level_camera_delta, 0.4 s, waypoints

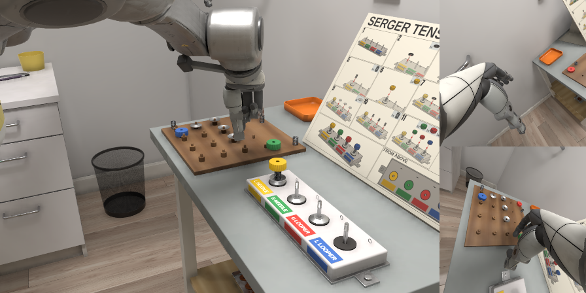R 28 325 778, 2 100 -2, 17 1 99, 20, tips 16 26 122, 17 76 123, 7 47 80, -11 43 72. L -96 135 1251, 0 100 0, -97 0 -24, 104, tips 9 10 133, 25 -112 135, 6 -113 135, -11 -113 131. Base. Camera 1222, -2 41 91, 100 4 0

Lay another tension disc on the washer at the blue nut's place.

R426520651501491502501t500500500i500500500m500500500r500500500 L500500501500500500500 B500500500
